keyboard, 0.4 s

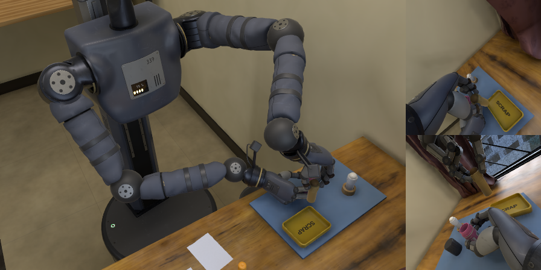R 264 859 719, 87 30 39, 40 0 -91, 26, tips 16 25 124, 24 66 126, 6 66 125, -10 43 56, -22 41 51. L 242 747 620, 0 100 -1, -93 0 -37, 19, tips 15 -29 124, 24 -63 125, 6 -63 126, -10 -43 56, -22 -42 51. Base. Camera 914, -4 67 74, 100 5 0

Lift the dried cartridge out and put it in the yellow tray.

R> x15 L> a6 f32 s25 e3 x15 thumb 1 -5 -2 index -1 3 -1 middle 0 3 -1
